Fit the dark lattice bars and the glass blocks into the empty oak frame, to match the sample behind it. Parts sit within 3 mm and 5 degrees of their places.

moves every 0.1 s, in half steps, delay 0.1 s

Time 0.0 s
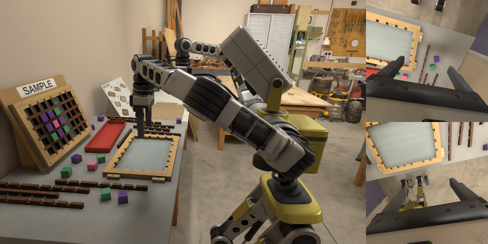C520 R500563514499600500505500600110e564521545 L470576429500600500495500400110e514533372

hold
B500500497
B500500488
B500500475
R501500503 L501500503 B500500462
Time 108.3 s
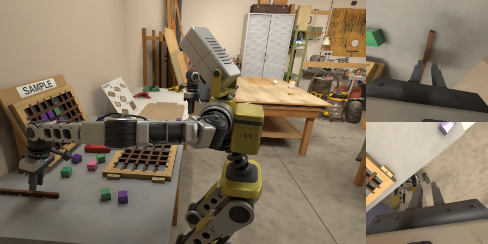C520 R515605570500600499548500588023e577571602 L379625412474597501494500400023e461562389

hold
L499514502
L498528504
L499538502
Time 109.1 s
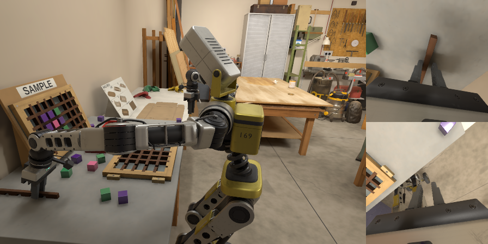C520 R515605570500600499548500588023e577571602 L379633413474597502494500400023e460566389

hold
L500500500500500500477
hold
hold
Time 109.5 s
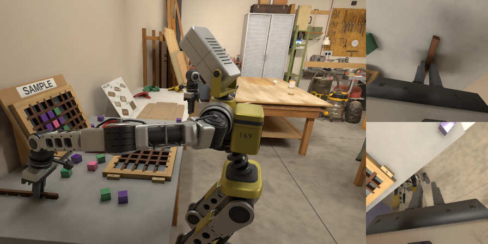C520 R515605570500600499548500588023e577571602 L379633413474597502494500400011e460566389

hold
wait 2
L500482500
L502462501
L506440505500492500500
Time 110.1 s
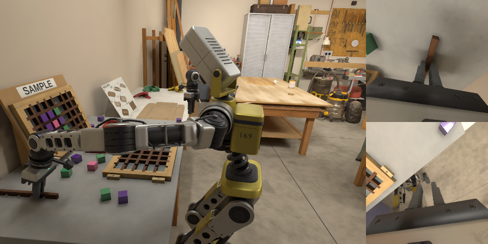C520 R515605570500600499548500588023e577571602 L379631413474597502494500400011e461564389

L515432510500478500500
L532452521500456500500
L547482531501436498500e510464498
L557498538501424498500
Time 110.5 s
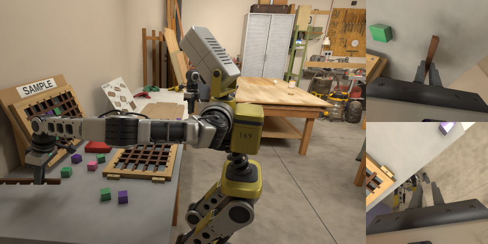C520 R515605570500600499548500588023e577571602 L384620416474597496517501401011e463557388

L562498541501416498500
L564500542500414500500e494490515
L565500543500412500500e493494517
L565502543500412500500
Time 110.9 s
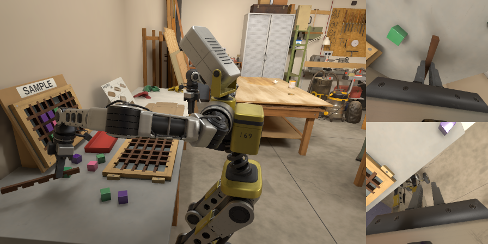C520 R515605570500600499548500588023e577571602 L395619424480597484564501423011e463553390

L566500546501412498500
L566500546501412498500
L568500547500414500500
L568500547500414500500
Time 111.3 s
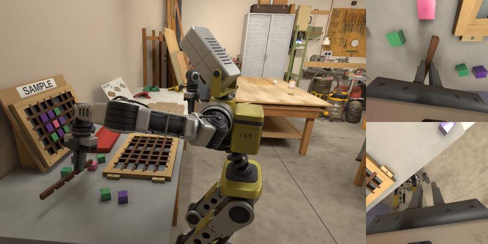C520 R515605570500600499548500588023e576571602 L409620433494597475597500478011e460552395

L567500549500412500500e495488522
L567500549500412500500e497488519
L565500548499414502500e500488513
L564500549498414504500e501488512
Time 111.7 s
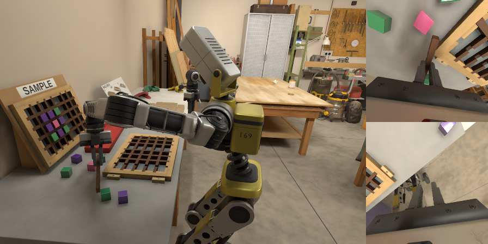C520 R515605570500600499548500588023e576571602 L424620443510597476592501540011e459550399

L564500549495416504500e501486512
L564500549493416505500e502484514
L563502548490418506500
L555512542491426504500
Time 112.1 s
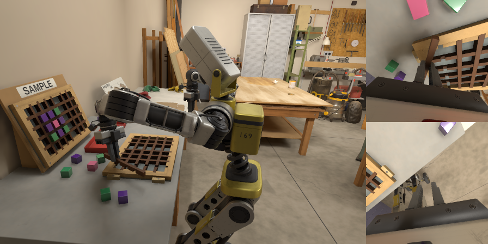C520 R515605570500600499548500588023e576571602 L438620454519596482551505586011e459547402

L545524535492440503500
L529528522496460500500
L514522512498480499500
L504514505500492500500
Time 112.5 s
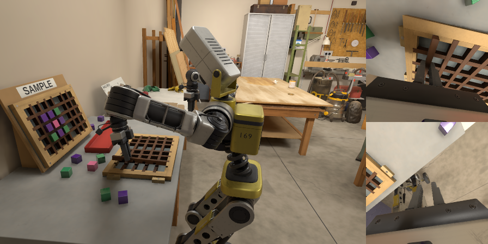C520 R515605570500600499548500588023e576571603 L447624461524596486510512599011e459546406

L501508503
L500506500
hold
hold
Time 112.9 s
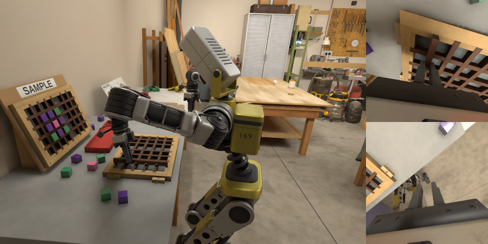C520 R515605570500600499548500588023e576571603 L448626462525596487506512599011e458547406

hold
L501500498
L502500496
L502502496
L501506498
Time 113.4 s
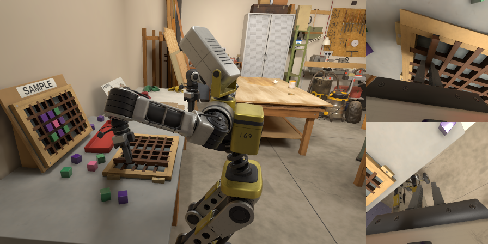C520 R515605570500600499548500588023e576571603 L448626461525596487506512599011e458547406

L498508499
L495506502
L494504503
L497504505
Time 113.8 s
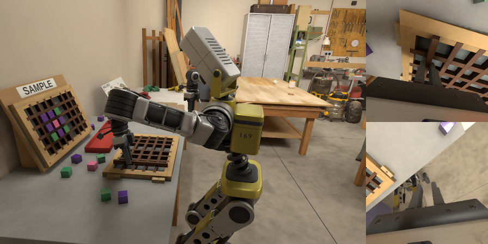C520 R515605570500600499548500588023e576571603 L448627461525596487506512599011e458548406

L497506505506500501500
L497510505516500499500
L498512504521500499500
L497512501516500499500
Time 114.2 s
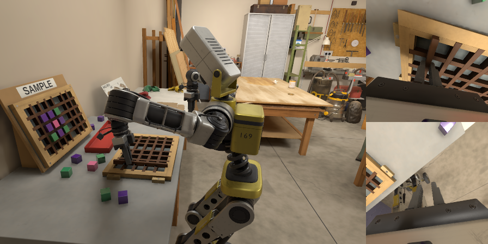C520 R515605570500600499548500588023e576571602 L448628462525596491507508599011e458548404

L497510501509500500500
L497512501
L499512502
L500510500
